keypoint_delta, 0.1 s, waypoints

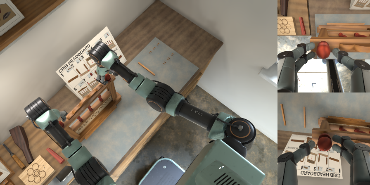R -162 1044 495, 0 100 1, -53 1 -85, 38, tips 0 -28 145, 12 27 146, -12 27 147. L -379 1042 246, 0 100 0, 69 0 72, 38, tips 0 28 145, 12 -27 147, -12 -27 147. Base. Camera 1415, 0 93 36, 100 0 0

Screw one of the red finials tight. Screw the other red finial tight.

R501500501459500502539500495t500500500i500500500m500499500 L500500500461500516538500484t500499500i500500500m500500500 B500500500
